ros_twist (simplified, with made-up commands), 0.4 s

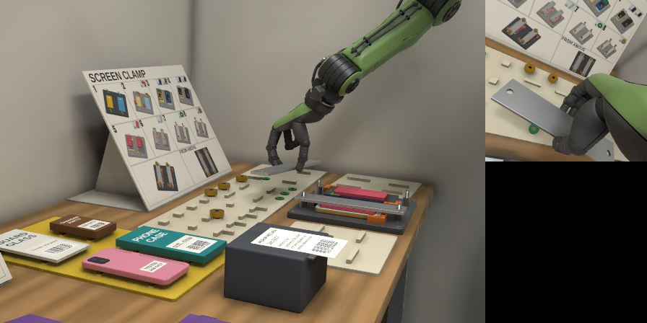R 252 -474 77, 1 5 -100, 49 -87 -4, 39, tips 15 20 124, 24 73 125, 6 73 125, -10 42 56. Base. Camera 865 667 345, -40 -90 -20, -92 40 4

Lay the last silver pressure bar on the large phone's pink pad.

twist: {linear: {x: -0.072, y: 0.048, z: -0.001}, angular: {x: 0.08, y: 0.04, z: -0.69}}
gripper: {position: 0.024}
thumb: {thumb_x: 0.000, thumb_y: 0.000, thumb_z: 0.000}
index: {index_x: 0.000, index_y: 0.000, index_z: 0.000}
middle: {middle_x: 0.000, middle_y: 0.000, middle_z: 0.000}
ring: {ring_x: 0.000, ring_y: 0.000, ring_z: 0.000}
cmd_vel: {linear: {x: 0.000, y: 0.000}, angular: {z: 0.000}}
